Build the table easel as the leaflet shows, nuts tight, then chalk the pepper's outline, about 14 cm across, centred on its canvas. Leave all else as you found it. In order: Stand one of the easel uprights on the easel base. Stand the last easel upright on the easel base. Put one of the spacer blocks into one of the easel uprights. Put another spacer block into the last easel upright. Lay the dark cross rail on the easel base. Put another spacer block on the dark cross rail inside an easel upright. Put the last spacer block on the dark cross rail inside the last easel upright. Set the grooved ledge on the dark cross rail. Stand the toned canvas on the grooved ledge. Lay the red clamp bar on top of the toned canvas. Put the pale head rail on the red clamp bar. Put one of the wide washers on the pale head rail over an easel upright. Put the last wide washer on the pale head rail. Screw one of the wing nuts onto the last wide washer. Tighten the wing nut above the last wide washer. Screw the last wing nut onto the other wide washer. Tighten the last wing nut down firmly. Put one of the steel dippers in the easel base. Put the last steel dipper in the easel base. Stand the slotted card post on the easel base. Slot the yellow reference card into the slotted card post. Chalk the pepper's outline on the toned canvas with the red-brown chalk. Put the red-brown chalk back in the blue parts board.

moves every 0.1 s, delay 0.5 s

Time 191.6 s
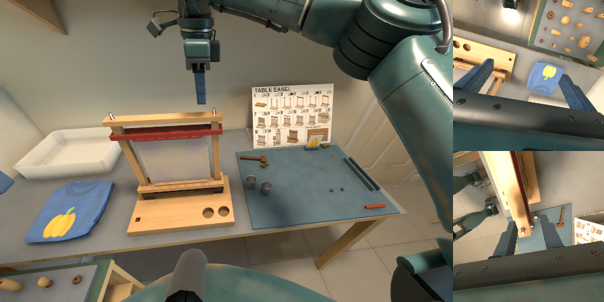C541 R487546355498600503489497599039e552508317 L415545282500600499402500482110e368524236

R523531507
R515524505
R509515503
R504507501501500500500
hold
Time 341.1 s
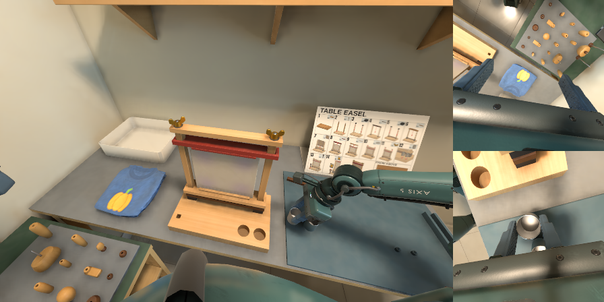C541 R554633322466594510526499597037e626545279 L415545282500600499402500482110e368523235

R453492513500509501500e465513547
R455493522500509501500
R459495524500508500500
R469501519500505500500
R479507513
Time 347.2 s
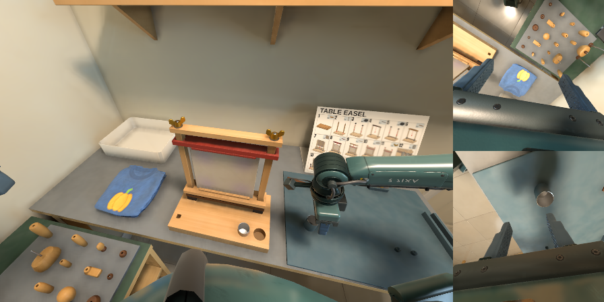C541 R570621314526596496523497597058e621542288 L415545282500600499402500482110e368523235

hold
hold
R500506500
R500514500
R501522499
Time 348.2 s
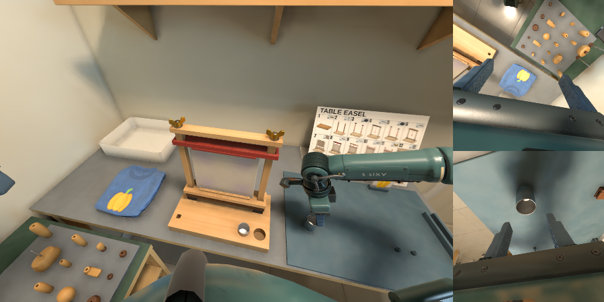C541 R573631322533594494519500598058e616545295 L415545282500600499402500482110e368523235

R500505500
hold
hold
R500500500500500500495
hold
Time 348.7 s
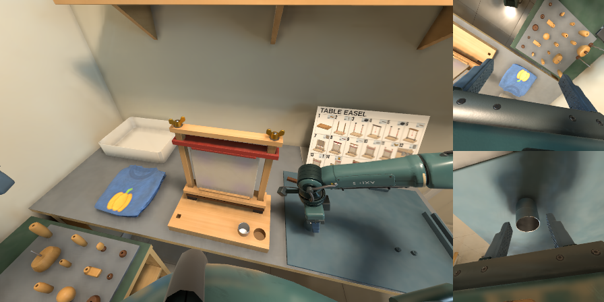C541 R574640322533594494519499598058e613548298 L415545282500600499402500482110e368523235

R500500500500500500495
hold
R500500500500500500495
hold
R500500500500500500495
hold
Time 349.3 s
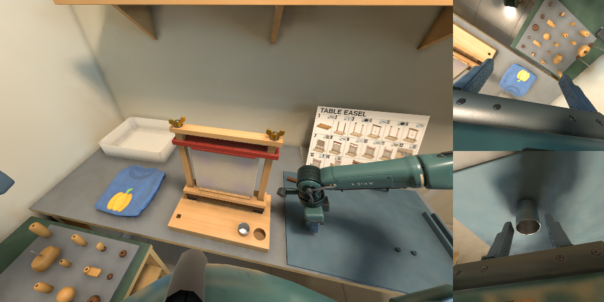C541 R573641322533594494519499598053e613549298 L415545282500600499402500482110e368523235

R500500500500500500495
hold
R500500500500500500495
hold
R500500500500500500495
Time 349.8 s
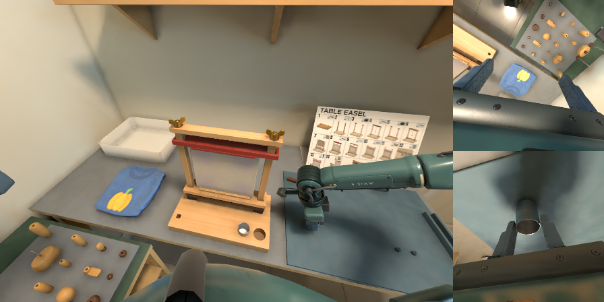C541 R573641322533594494519499598039e613549298 L415545282500600499402500482110e368523235

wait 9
R500493500
R500486498
R498478491500498500500
R494474482500494501500
R488476475500489501500
R480482473500485501500
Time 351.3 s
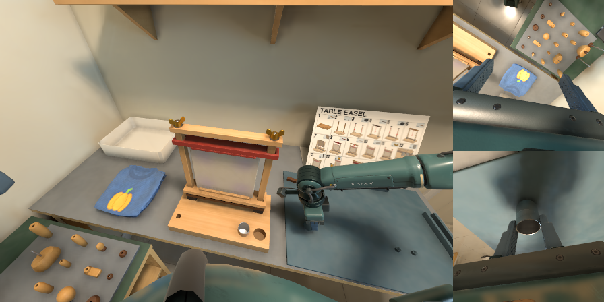C541 R573641322533594494519500598037e613549298 L415545282500600499402500482110e368523235

R469489481500483500500
R461494491500483500500e475500529
R457497499500483500500e467501534
R457498503500483500500
R457500504500483500500
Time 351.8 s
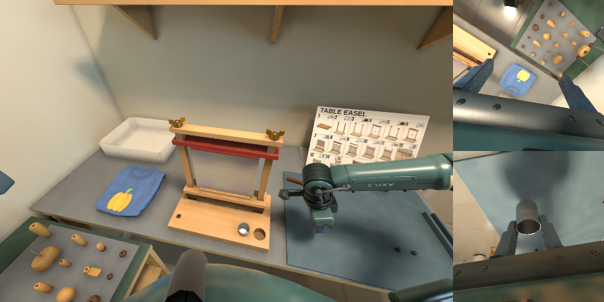C541 R570629314533595498508499600037e617545294 L415545282500600499402500482110e368523235

R457500505500483500500
R458501506500483499500
R460503506500485499500
R469507504500491500500
R481511502500496500500
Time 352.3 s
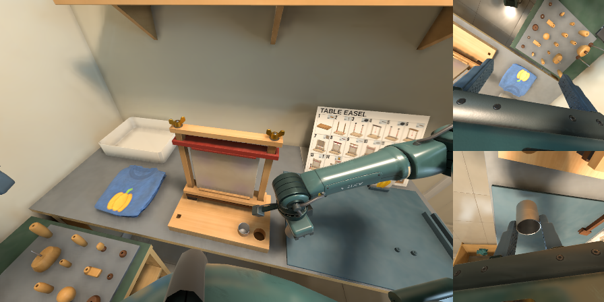C541 R546627311531594510472499596037e599547311 L415545282500600499402500482110e368523235

R491513501
R497512500
R500508500
hold
hold
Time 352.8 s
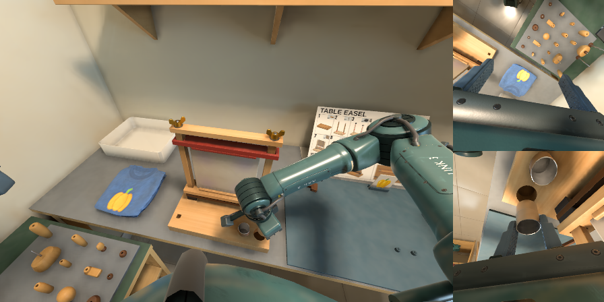C541 R529629313530594517453500588037e583550319 L415545282500600499402500482110e368523235

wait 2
R500501500500500501500
R500503500
R500505499499500501500
R500505499
R500505500
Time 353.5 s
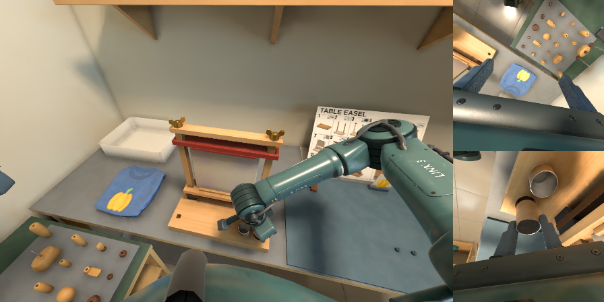C541 R528633313530594517452499588037e580553319 L415545282500600499402500482110e368523235

R500504500
R500502500
hold
R500500500
hold
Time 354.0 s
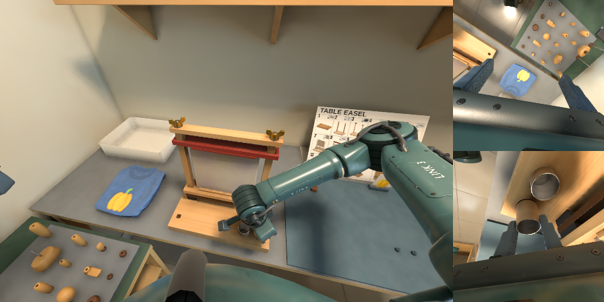C541 R528635313528595516452499588037e580554319 L415545282500600499402500482110e368523235

R500501500
R500504500
R500508500
R500510500
R500511500
R500509500
R500506500
R499503500
